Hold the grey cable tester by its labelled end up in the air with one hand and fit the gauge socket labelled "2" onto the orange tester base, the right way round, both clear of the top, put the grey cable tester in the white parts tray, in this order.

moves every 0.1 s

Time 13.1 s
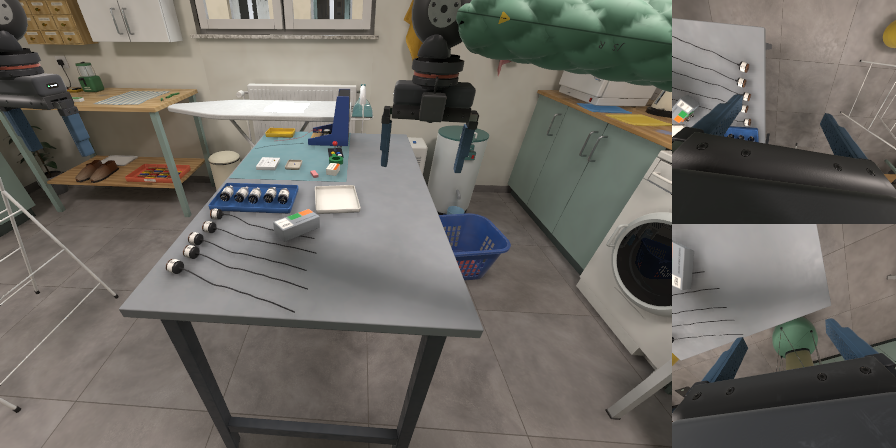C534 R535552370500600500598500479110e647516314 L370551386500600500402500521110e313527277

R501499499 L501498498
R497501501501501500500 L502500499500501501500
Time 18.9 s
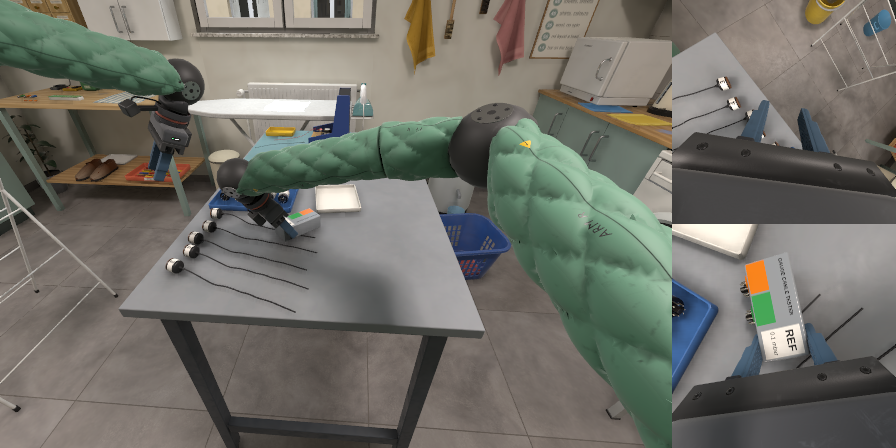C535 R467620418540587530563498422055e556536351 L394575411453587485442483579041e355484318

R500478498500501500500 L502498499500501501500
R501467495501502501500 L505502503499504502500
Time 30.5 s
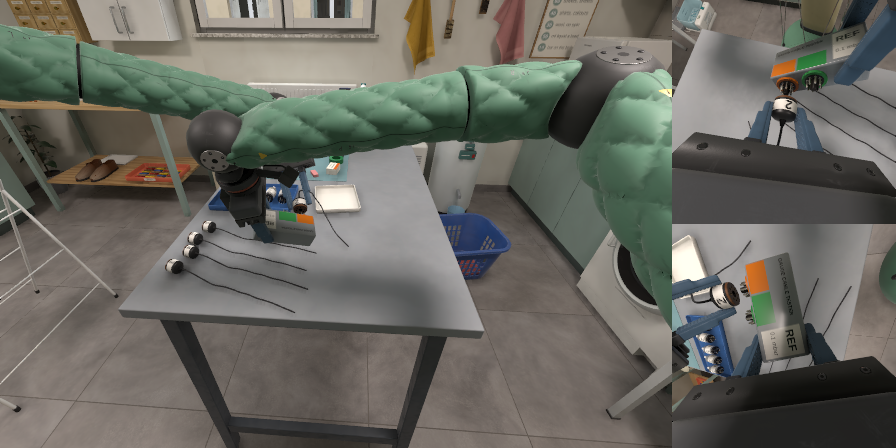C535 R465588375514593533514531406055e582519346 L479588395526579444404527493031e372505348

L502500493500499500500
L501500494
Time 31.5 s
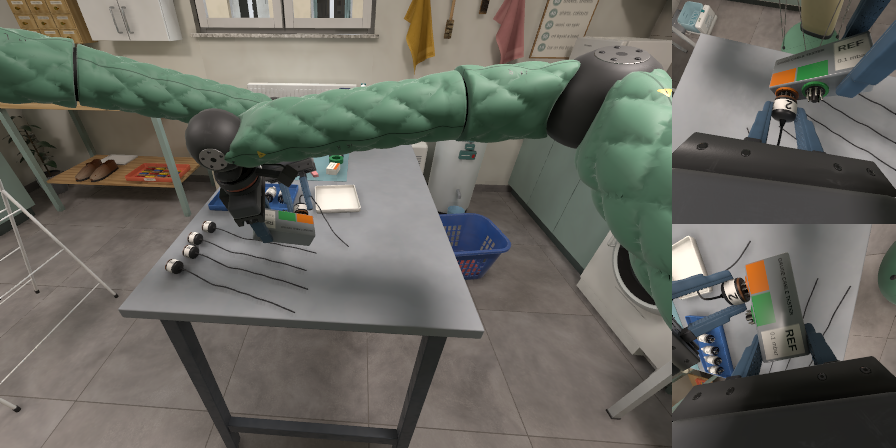C535 R465587375515593532513530406055e581519346 L480589392527578443404527492031e371505347

hold
R501496502502498500500 L502501493499502501500
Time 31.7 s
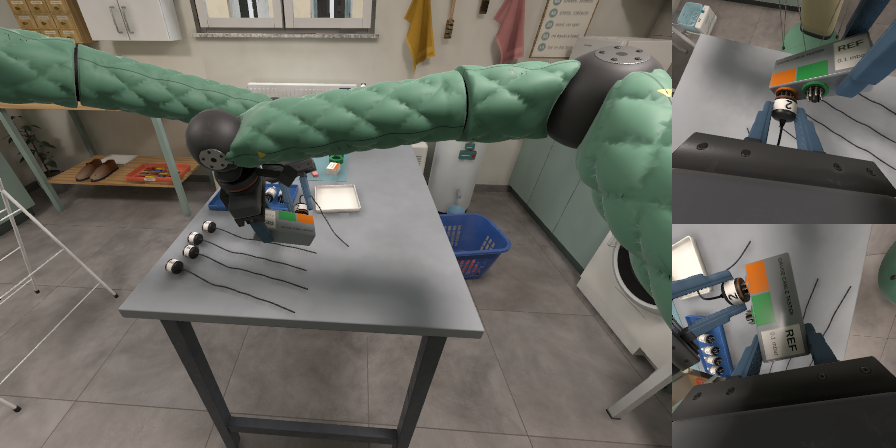C535 R465588375515593532514531406055e581519346 L480589392526578443404527493031e371505347

R501495504503497500500 L503502490
R502494506503496499500 L503502489499502498500
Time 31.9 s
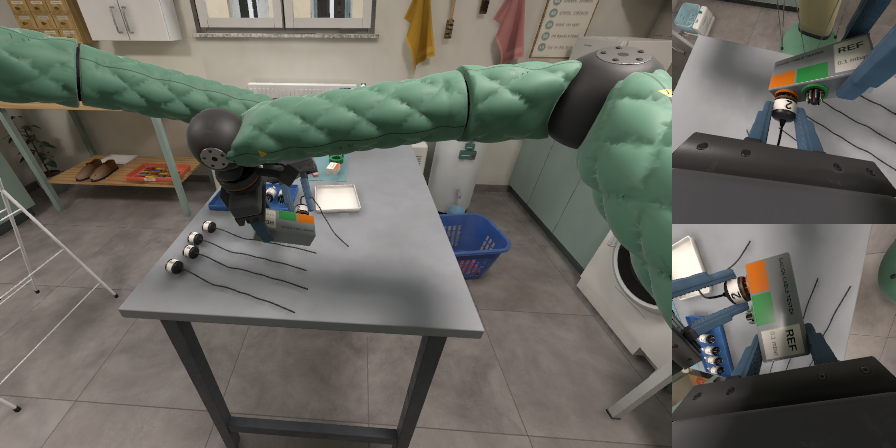C535 R465587375514594532513530406055e581519346 L481589391525578443404527494031e372505348

R501494507504495498500 L503502488498502496500
L502503489496503503500
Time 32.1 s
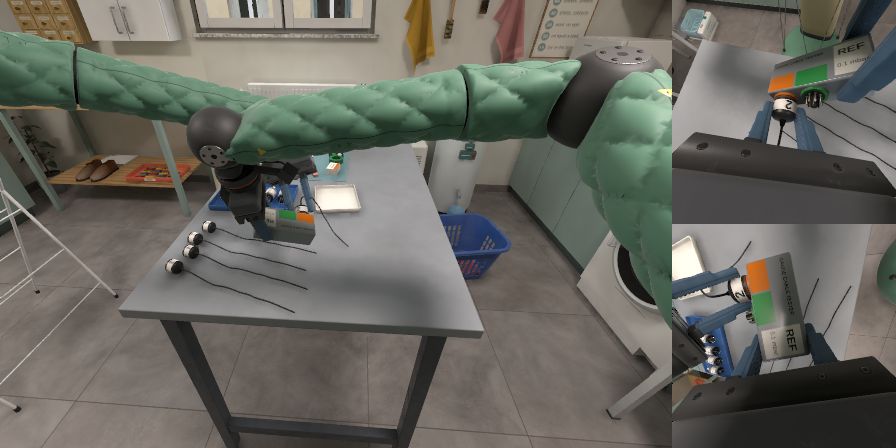C535 R465587376515594532513530405055e581519346 L481589390527577442405529495031e371506347

R501495506 L502503490495504509500
R503495506505494499500 L503502491498502502500
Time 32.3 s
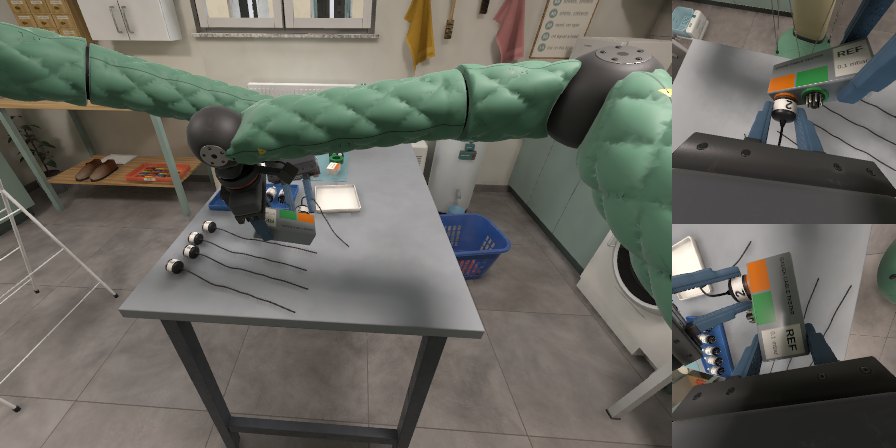C535 R465587376515594532513530405055e582519346 L481589390521577440403524496031e375505349

L502502491501499494500
L500502490499500499500
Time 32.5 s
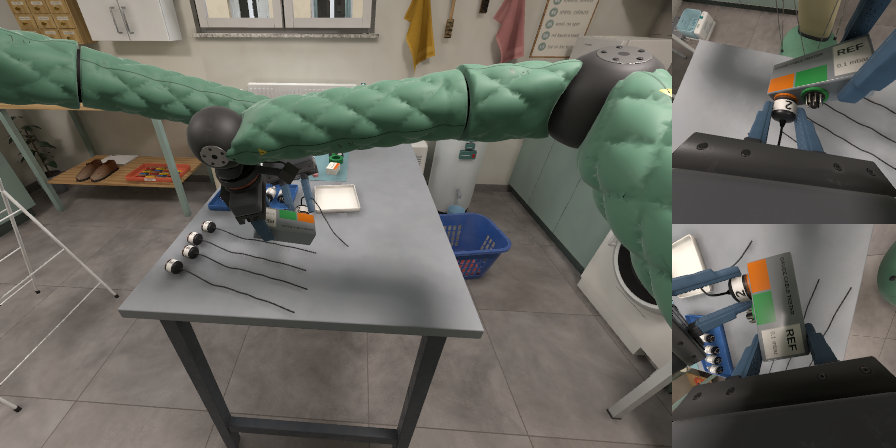C535 R465587376514594532515530406055e581519346 L481589390526577442404528495031e371506348

R499495506 L500503489496503507500
L502503490498502502500
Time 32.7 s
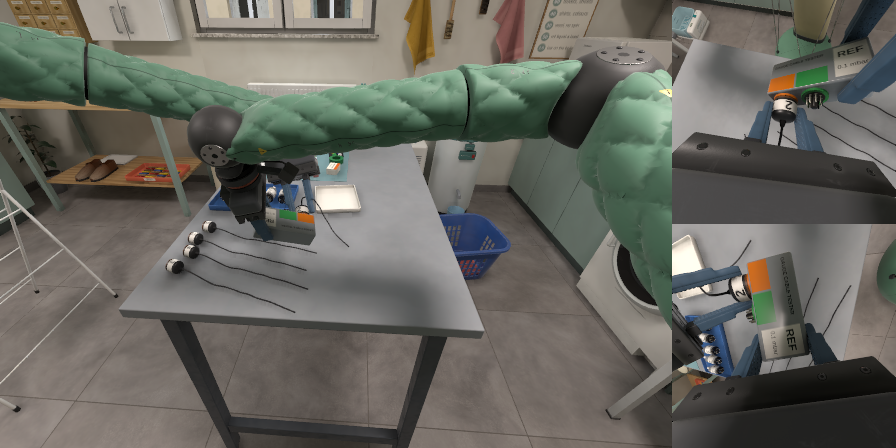C535 R465587376514594531513530405055e582519346 L481589390521577440403524496031e375505349

R503496506 L503503490501499494500
L501503490499500499500e499510504
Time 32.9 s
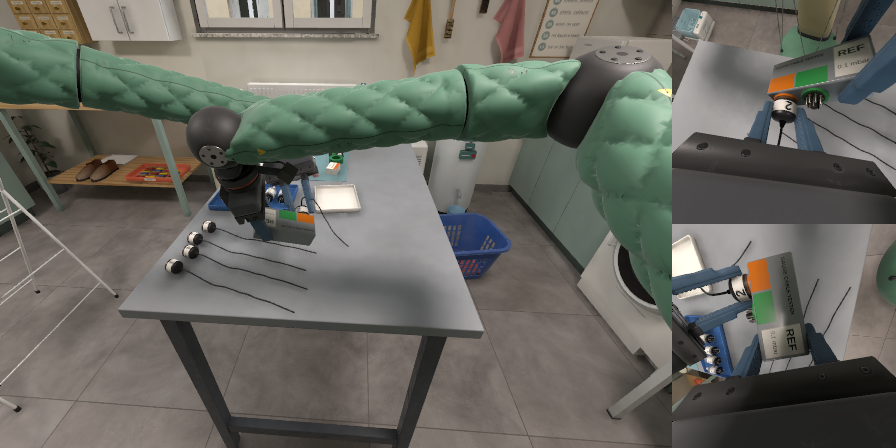C535 R465587376514594532514530406055e581519346 L481589389526577442404528495031e372505348

R501495506 L501503489496503507500e516503512
L502503490498502502500
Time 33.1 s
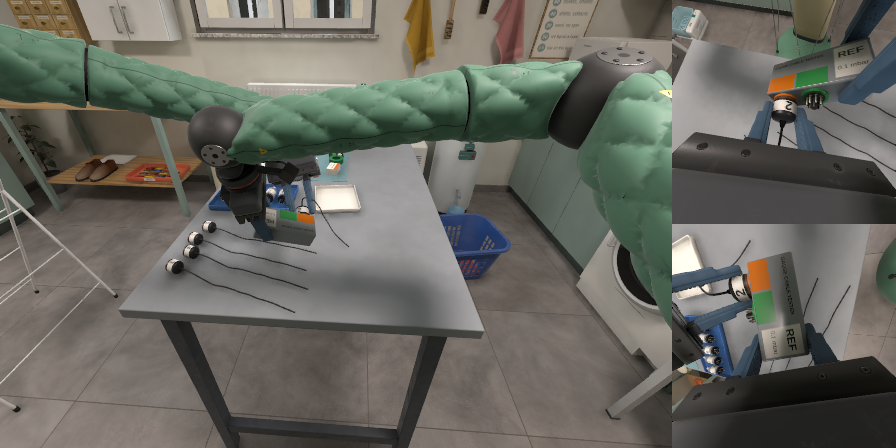C535 R465587376514594531513529405055e582519346 L481590389521577440403524496031e374505349

R502496507505495498500 L502502490501499493500
L500502490500499495500
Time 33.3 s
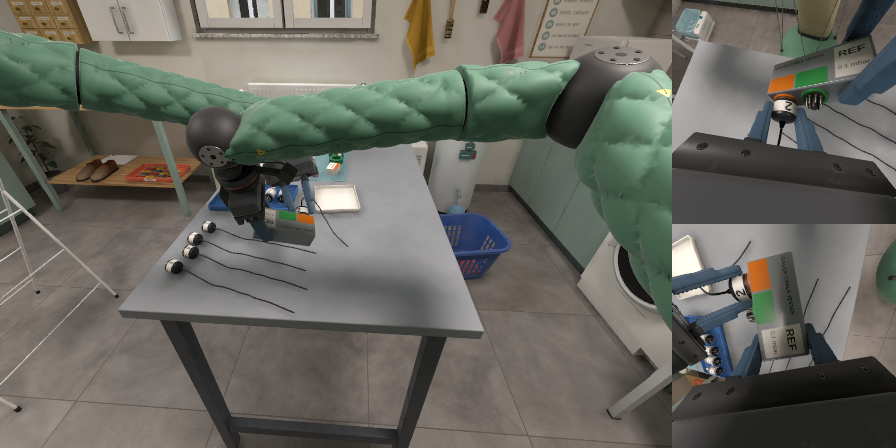C535 R464587376515594531514529405055e580519346 L481590389526577442404529495031e371507348

R501496506 L500502491498500502500
R503496506 L502502492497501504500
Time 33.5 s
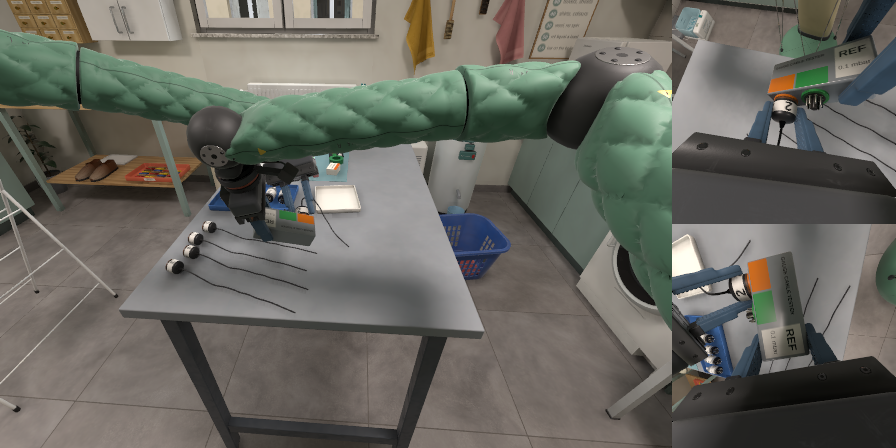C535 R465587376515594531514529405055e582519346 L481590389525578442404527495031e372506348

hold
hold
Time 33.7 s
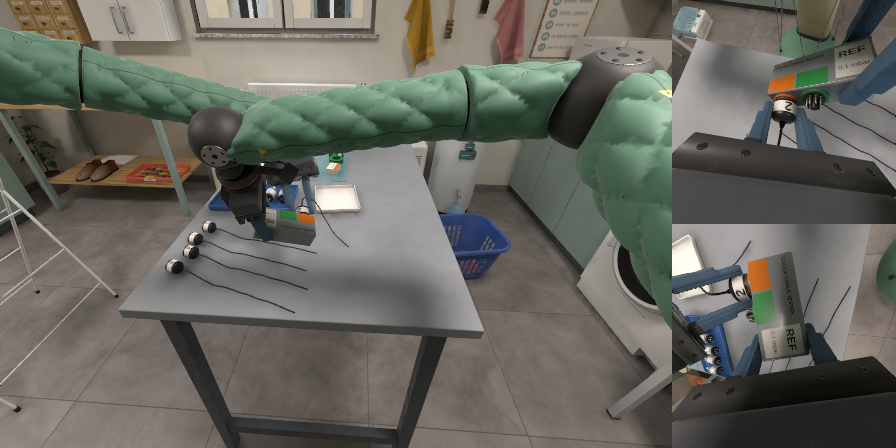C535 R465587376514594531514530405055e581519346 L481590389524577442404526495031e372506348

R501496505 L500502491
hold
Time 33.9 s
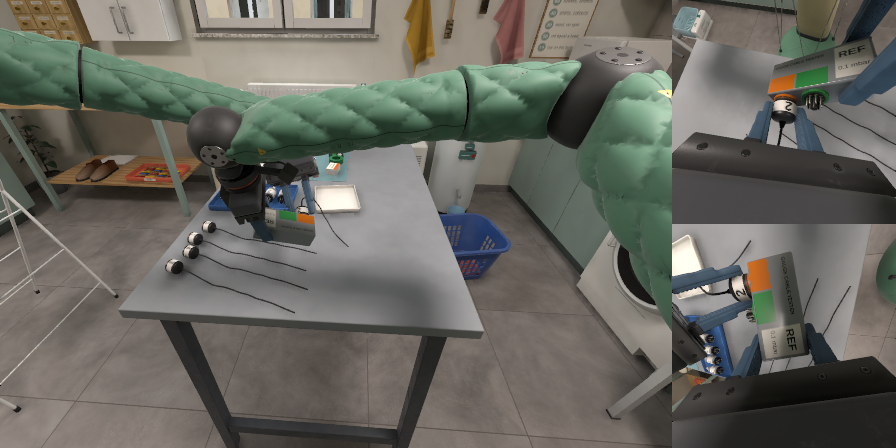C535 R465587376514594531514529405055e581519346 L481590389524577442404526495031e372506348

hold
R502498503504497499500 L501501494499500501500
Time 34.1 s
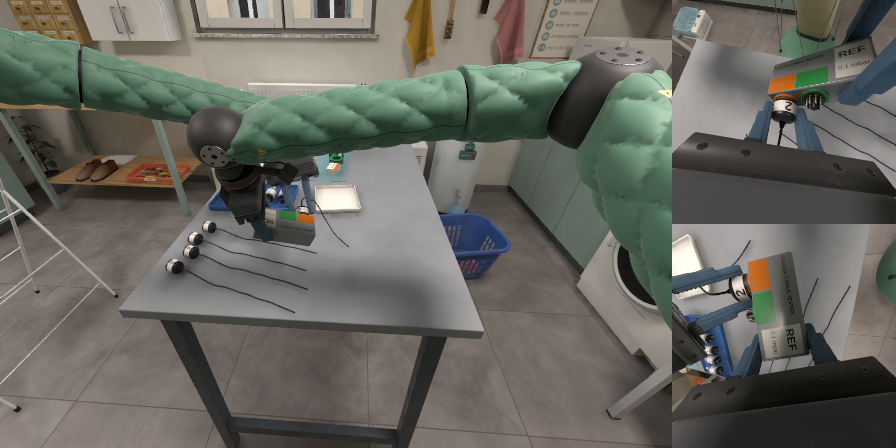C535 R465587376514594531514530405055e581519346 L481590389524577442404526495031e372506348

R502499501503498499500 L500501496500499500500
R501500498502499499500 L499499498501498500500
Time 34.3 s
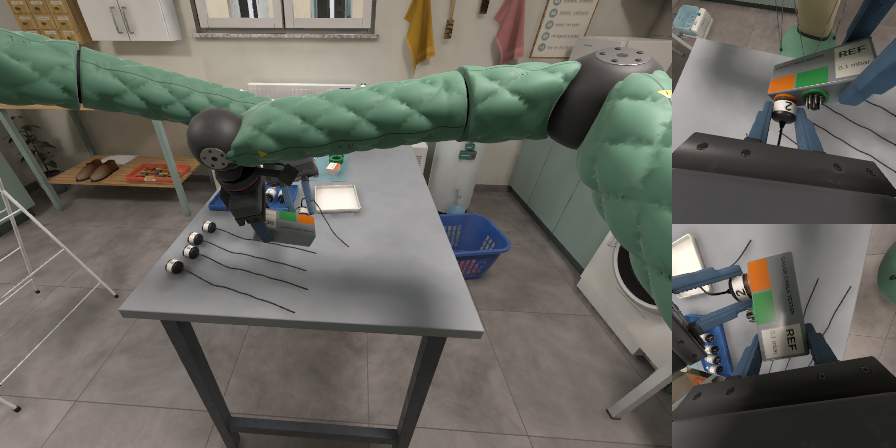C535 R465588375514594532514530406055e581519346 L481590389525578442404527494031e372506348

R501500497501501500500 L499498500501498500500
R501500496 L500498500501499500500
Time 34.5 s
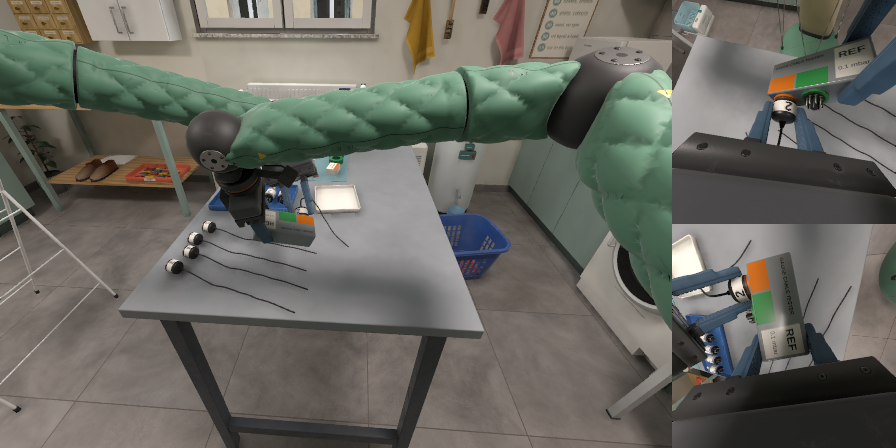C535 R465588375514593533514531406055e581519346 L481590389526578444404527493031e371506347

hold
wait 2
R501498498500501500500 L500497499500500500510
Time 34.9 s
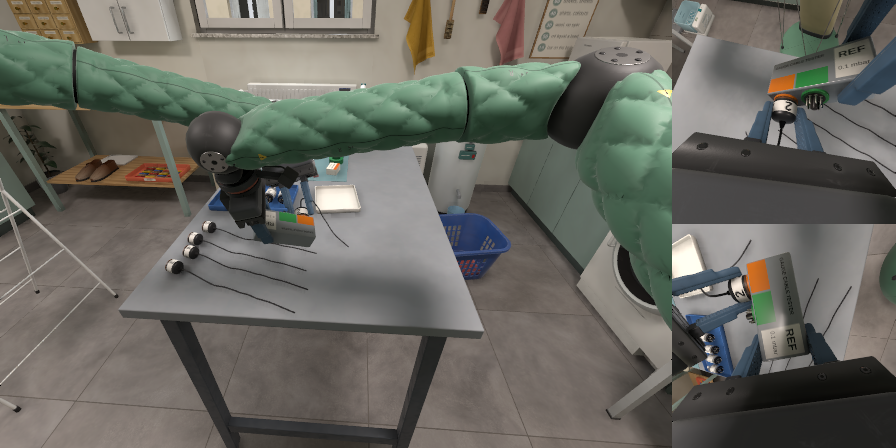C535 R465588375514593533514531406055e581519346 L481590389526579444404527493031e371506347

R501498499500500500500 L500497499500500500506
L499493502
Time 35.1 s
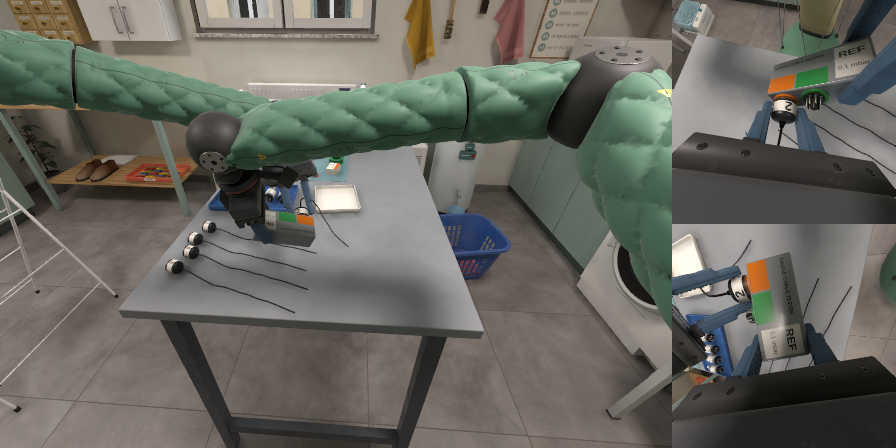C535 R465588375514593533514531406055e581519346 L481590389526579444404527493041e371506347

L497487507
L494478513
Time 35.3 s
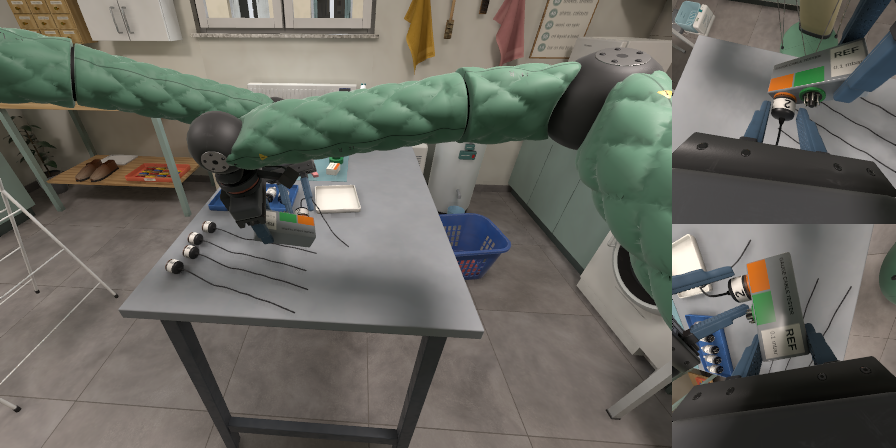C535 R465588375514593533514531406055e582519346 L480588391526579444404527493037e371505347

R501498499501499499500 L489471519500500500504
R503498505501497498500 L479470520
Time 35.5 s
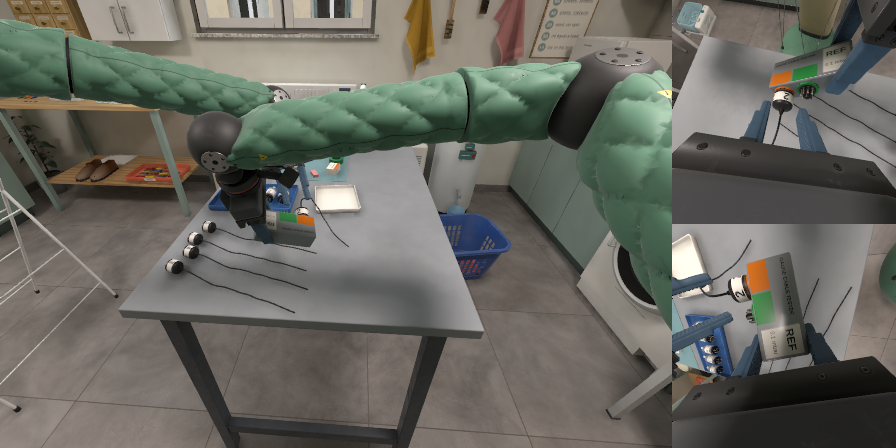C535 R465588375514593533515531406055e581519346 L477582395526579444404527493037e371503346

R506499512501495497500 L470475518
R509500520500492496500 L463482514
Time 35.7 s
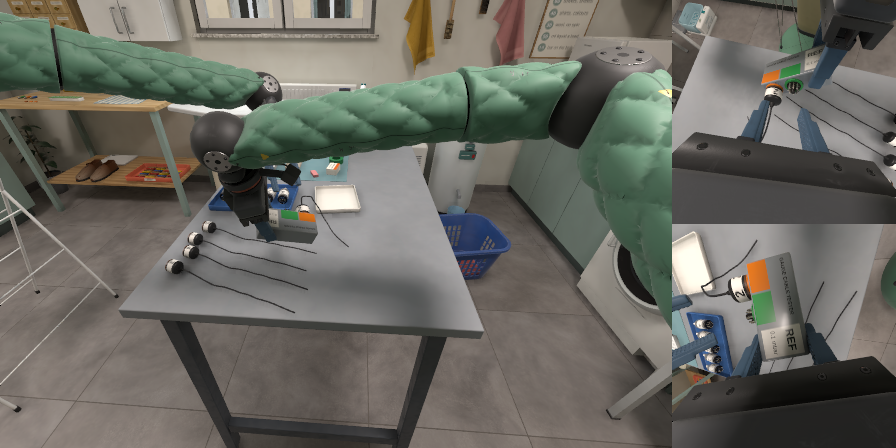C535 R466588378515593534519531407055e582519346 L470576400526578444404527493041e368503344

R512501525500488495500 L459487510e485510493
R515502531501486494500 L456490508e483512492
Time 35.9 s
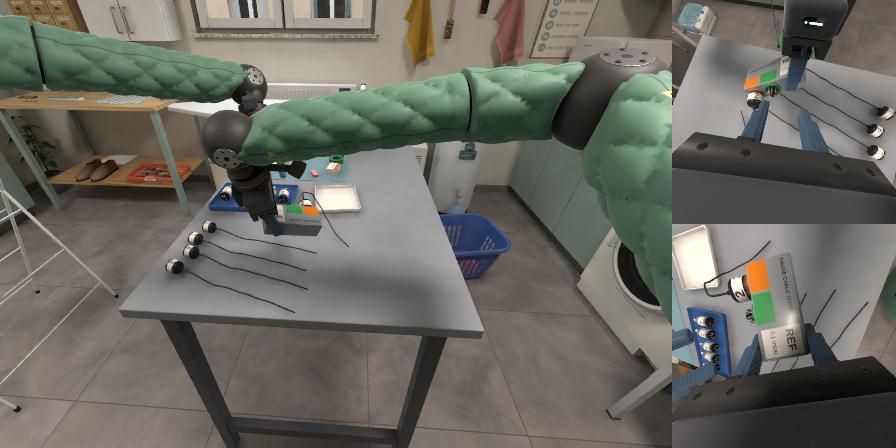C535 R468589384515592535528530409055e584519346 L461574402526578444404527493041e363504341

R516502534502485494500 L456491508e485510493
R516501535501484494500 L457490508e488507494
